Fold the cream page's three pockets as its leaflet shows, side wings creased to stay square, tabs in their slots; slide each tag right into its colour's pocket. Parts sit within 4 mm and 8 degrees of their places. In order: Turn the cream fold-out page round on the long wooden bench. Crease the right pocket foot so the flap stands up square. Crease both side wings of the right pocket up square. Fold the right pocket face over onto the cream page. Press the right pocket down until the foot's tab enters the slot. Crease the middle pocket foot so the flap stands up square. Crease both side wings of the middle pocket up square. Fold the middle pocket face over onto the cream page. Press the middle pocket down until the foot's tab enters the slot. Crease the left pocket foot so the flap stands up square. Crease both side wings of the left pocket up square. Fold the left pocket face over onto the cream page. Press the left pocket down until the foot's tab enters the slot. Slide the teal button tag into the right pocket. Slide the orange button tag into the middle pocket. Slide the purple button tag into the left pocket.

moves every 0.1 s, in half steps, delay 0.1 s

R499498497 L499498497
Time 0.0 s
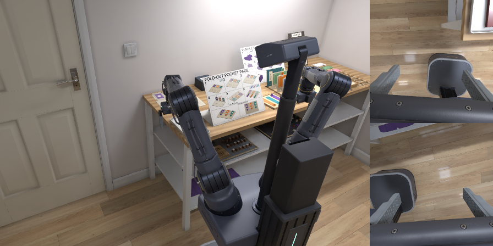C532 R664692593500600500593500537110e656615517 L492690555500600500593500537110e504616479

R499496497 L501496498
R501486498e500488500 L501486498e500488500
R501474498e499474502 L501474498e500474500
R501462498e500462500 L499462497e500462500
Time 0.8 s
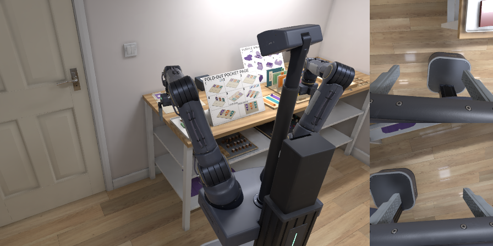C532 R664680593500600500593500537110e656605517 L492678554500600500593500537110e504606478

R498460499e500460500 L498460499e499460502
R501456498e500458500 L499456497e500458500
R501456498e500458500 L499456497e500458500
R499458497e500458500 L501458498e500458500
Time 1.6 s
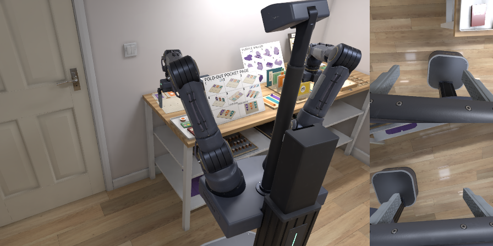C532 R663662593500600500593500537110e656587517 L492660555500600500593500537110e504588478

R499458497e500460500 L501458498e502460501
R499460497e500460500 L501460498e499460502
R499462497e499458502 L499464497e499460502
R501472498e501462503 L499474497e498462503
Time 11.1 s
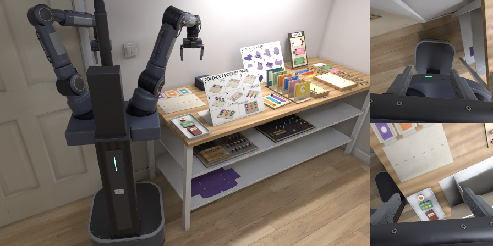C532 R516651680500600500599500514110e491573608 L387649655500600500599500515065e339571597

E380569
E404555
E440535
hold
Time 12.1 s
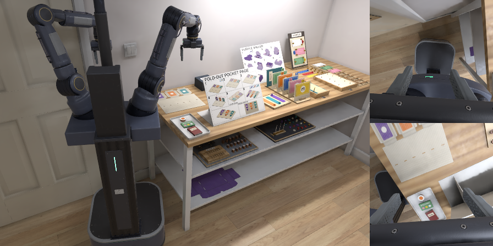C532 R516651680500600500599500514110e491573608 L387649655500600500599500515065e339571597

R482542519
R471566532503496501500
R466578539508494502500
R461590546511490502500
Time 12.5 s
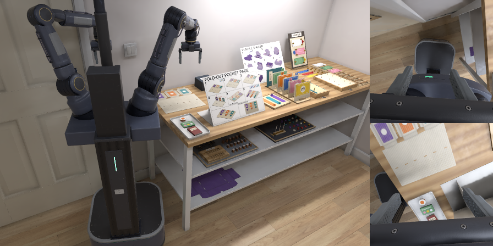C532 R513659684500600500599500515110e493574613 L387649655500600500599500515065e339571597

R459594549514486503500
R457598551518484505500
R455598552518482505500
R457598551518482505500
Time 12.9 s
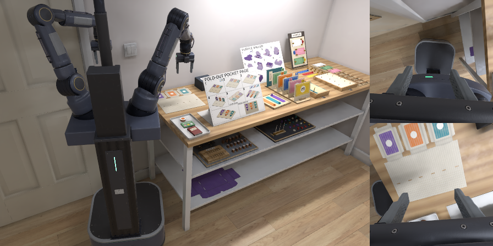C532 R504680695496599509597501525080e496579625 L387649655500600500599500515065e339571597

R457598551518482505500
R460596548518484505500
R462592544517486503500
R470578534511490502500
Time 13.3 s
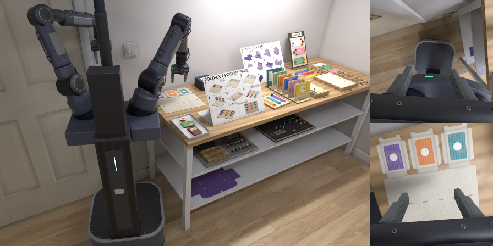C532 R495701706491597520593501537080e500588640 L387649655500600500599500515065e339571596

R479568526508492502500
R488554515
R494542506
R497522499
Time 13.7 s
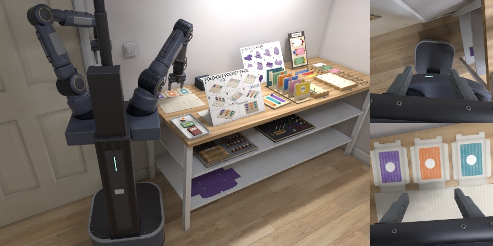C532 R490717712488596526591500543080e502597651 L387649655500600500599500515065e339571596

R499506498
hold
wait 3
R498496497
hold
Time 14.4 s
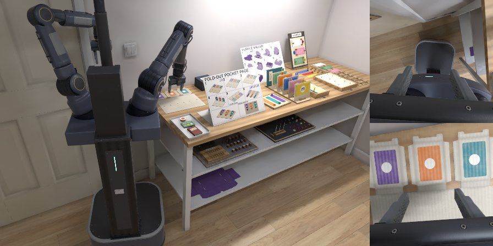C532 R490720713488596526591500542080e502599653 L387649655500600500599500515065e339571596

R498496497
hold
hold
hold
R494514509513500506500
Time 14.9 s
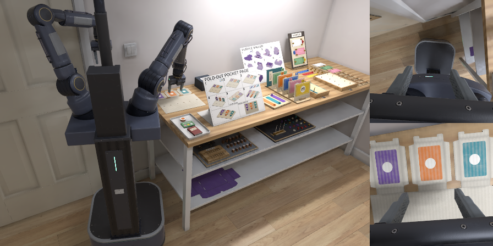C532 R490720712488596526591500542080e502599653 L387649655500600500599500515065e339571596

R490530517525500512500
R494536513525500512500
R496532508520500508500
R497526502512500504500
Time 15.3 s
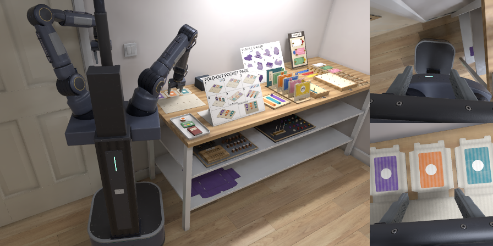C532 R488725715482591538591500542080e510605652 L387649655500600500599500515065e339571596

R497520499
R499518498
R499514498
R501508497
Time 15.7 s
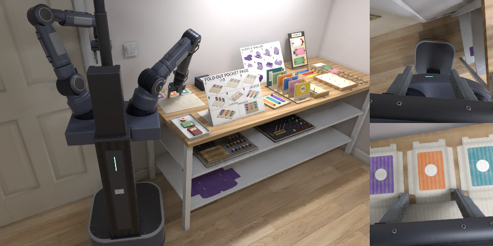C532 R488730716480588542591500542080e513611653 L387649655500600500599500515065e339571596

hold
hold
R499500498500500500493
hold
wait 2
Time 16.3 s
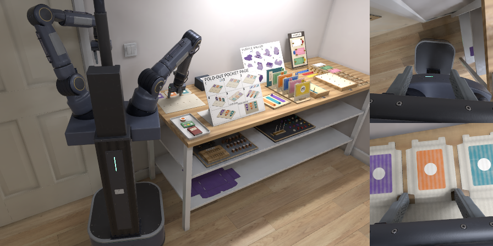C532 R488731716480588542591500542080e514612653 L387649655500600500599500515065e339571597

hold
R499500498500500500493
hold
R499500498500500500493
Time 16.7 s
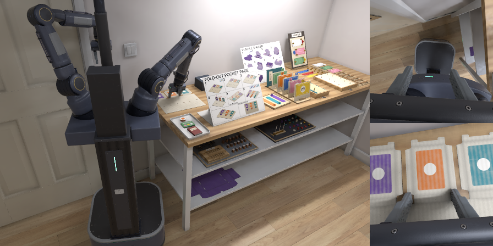C532 R488731716480588542591500542067e514612653 L387649655500600500599500515065e339571597

hold
hold
hold
R498500497500500500493
R498500497500500500504
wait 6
R489496488500508500500
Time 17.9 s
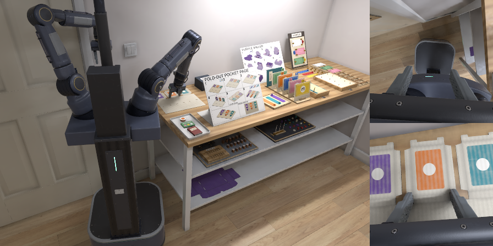C532 R488731716480588543591500542065e514612653 L387649655500600500599500515065e339571597

R482494476500516500500
R477494472500520500500
R480496470500522500500
R483496471500524500500
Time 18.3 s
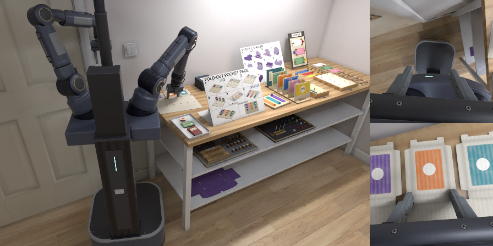C532 R485731711485588545595500532065e508608656 L387649655500600500599500515065e339571597

R487498470500526500500
R495498472500528500500
R504498478500530500500
R518498488499530498500
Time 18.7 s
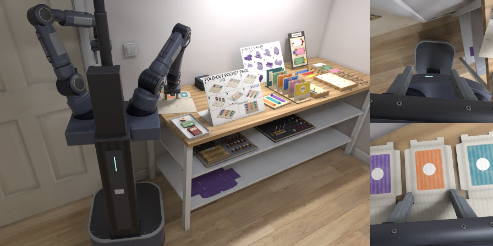C532 R483731705494588547599500512065e500604659 L387649655500600500599500515065e339571597

R530500494499532498500
R544498504500534500500
R554498512500536500500
R561498519500536500500
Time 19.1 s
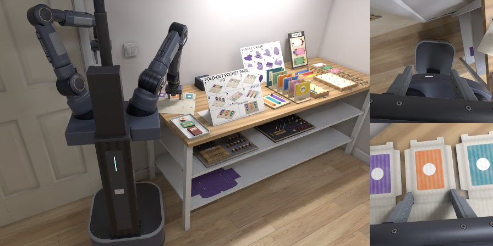C532 R491731706506588546599500487065e495603661 L387649655500600500599500515065e339571597

R563498525500534500500
R558498526500536500500
R551498521502536499500
R536498514502536499500
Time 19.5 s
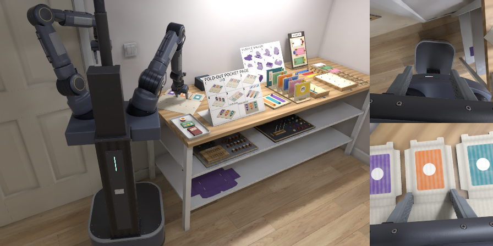C532 R504731711517588543592500462065e492603663 L387649655500600500599500515065e339571596

R526498509500536500500
R508498502499534498500
R496498493499532498500
R485498488500532500500
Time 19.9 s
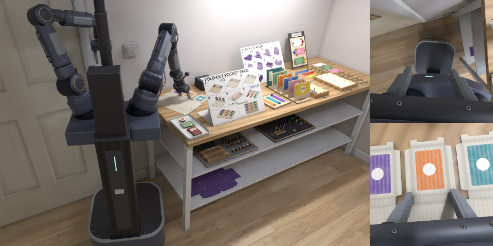C532 R508731713528588537579500439065e480605668 L387649655500600500599500515065e339571596

R479498483500530500500
R472498480501528497500
R468498478499526498500
R467498479500524500500
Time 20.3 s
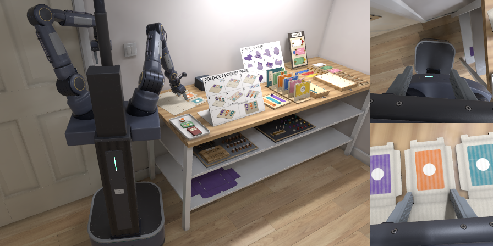C532 R503731709536588530564500423065e462606672 L387649655500600500599500515065e339571596

R465498480500524500500
R468500481500522500500
R472498483500518500500
R485498488
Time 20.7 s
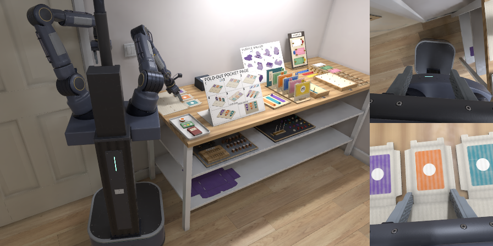C532 R496731706540588524550500414065e441611671 L387649655500600500599500515065e339571596

hold
R501500497500500500500
hold
R499498498500500500513
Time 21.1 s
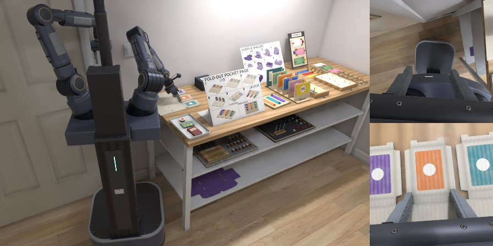C532 R495731705541588522548500412065e434612670 L387649655500600500599500515065e339571596

hold
hold
hold
hold
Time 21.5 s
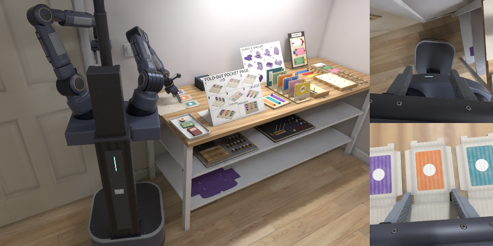C532 R494731705541588522548500412076e434613670 L387649655500600500599500515065e339571596

hold
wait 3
R503474498 L527514504502498496500
R509448496499500503500 L556528508503496491500
R535442488494500513500 L583542512504496485500
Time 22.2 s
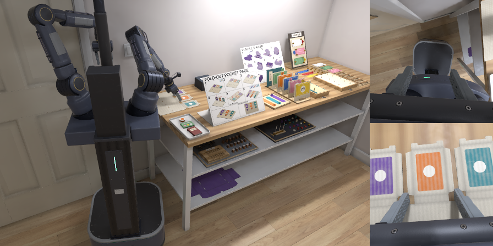C532 R495727705541588522548500412078e433612670 L391651656502600501599498516065e339571598

R564458481486500526500 L598550516505494479500
R578476476478500539500e605480514 L609554519508492476500
R574486474475500548500e614504522 L613554518510492472500
R569490473474500551500 L613554518510490469500
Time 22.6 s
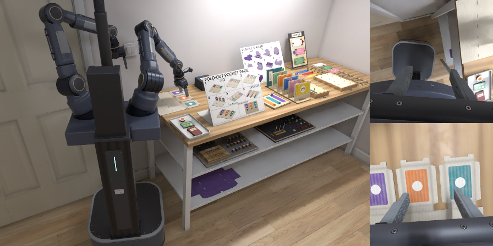C532 R508719701520597511548500412078e447604669 L412662660517598506596482520065e347572609

R564492474472500552500 L614556520512490468500
R564494474475500548500 L615556521513490465500
R559498477477500542500 L615554521512488463500
R541506482484500530500 L612552519512488463500
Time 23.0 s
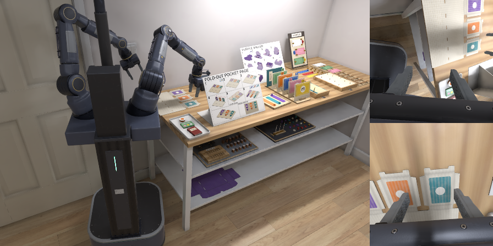C532 R523718696484598491548500412078e474611674 L437674665538591515588459524065e358575621

R524514486490500521500 L613552521513488462500
R507512493495500511500 L611550522514488464500
L609550523513490465500
L609552523511490466500
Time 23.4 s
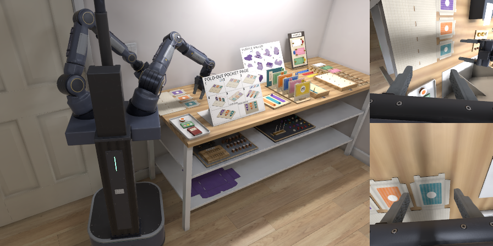C532 R528721694471595484548500413078e487620675 L462686671559576527572436526065e377581631

L607552522510490469500
L609554523512490471500
L607554522511490473500e604586512
L602554523509492477500e594590507
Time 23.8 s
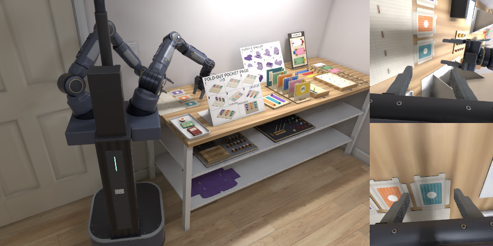C532 R528721695472595484548500412078e486620675 L485698676571560537554420526065e399596637

L592550525507494481500e577590506
L579548524
L561542522502498496500
L546534518
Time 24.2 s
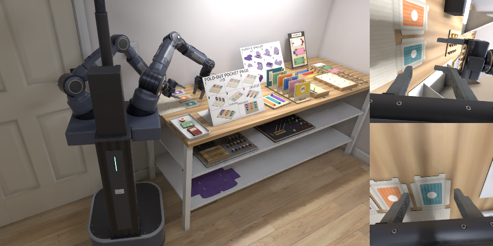C532 R528721695472595484548500412078e486620675 L504709682576551541544414525065e416614639

L532526515502500499500
L516514509
hold
hold
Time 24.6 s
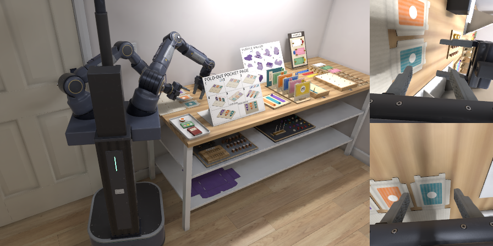C532 R528721695472595484548500412078e486620675 L510714685576550542544413524065e420623640

L499498498
R499502498 L499502498
R499520498 L499520498
R499538498 L497538499
R499540498 L497540499
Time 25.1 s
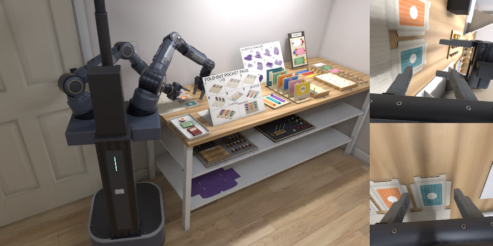C532 R528722695472595484548500412078e487621675 L510715685576550542544413524065e420625640

R498534497 L499530498
R498526497 L498522497
R499518498 L498520497
R499510498
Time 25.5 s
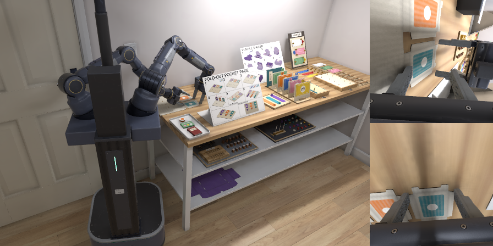C532 R528730694472595484548500412078e488626677 L510723685576550542544413524064e422631642

hold
hold
R500498500500500500493
R500496500
